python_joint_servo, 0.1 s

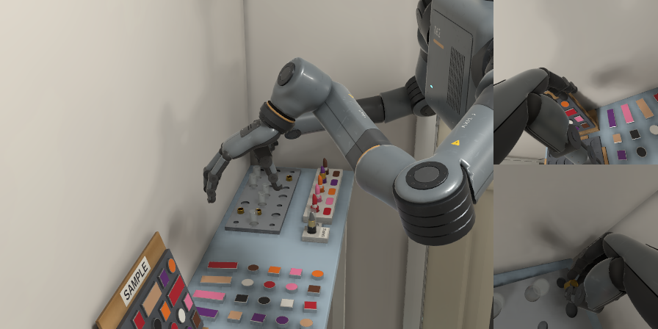R joints -12 36 1 95 1 -69 73, 433 -558 36, 0 0 -100, 40 -91 0, 8, tips 17 35 123, 25 60 124, 6 58 124, -13 42 57. L joints 49 54 -58 131 34 -90 79, 515 75 273, 0 0 -100, -100 0 0, 96, tips 17 13 122, 29 -106 123, 6 -107 125, -18 -107 121. Torso joints 822. Base. Camera 552 1167 821, -4 -91 -42, -100 6 -4
right.servo_j([-0.215, 0.622, 0.025, 1.662, 0.011, -1.210, 1.275])
right.gripper.move(0.008)
right.move_thumb(0.017, 0.035, 0.123)
right.move_index(0.025, 0.060, 0.124)
right.move_middle(0.006, 0.058, 0.124)
right.move_ring(-0.013, 0.042, 0.057)
left.servo_j([0.851, 0.944, -1.008, 2.293, 0.591, -1.569, 1.379])
left.gripper.move(0.096)
left.move_thumb(0.017, 0.013, 0.122)
left.move_index(0.029, -0.106, 0.123)
left.move_middle(0.006, -0.107, 0.125)
left.move_ring(-0.018, -0.107, 0.121)
torso.move(0.822)
base.move(0.000, 0.000, 0.000)

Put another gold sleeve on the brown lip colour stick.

right.servo_j([-0.378, 0.619, 0.062, 1.870, 0.007, -1.264, 1.291])
right.gripper.move(0.000)
right.move_thumb(0.018, 0.045, 0.119)
right.move_index(0.025, 0.054, 0.123)
right.move_middle(0.006, 0.054, 0.122)
left.servo_j([0.851, 0.945, -1.007, 2.295, 0.591, -1.570, 1.380])
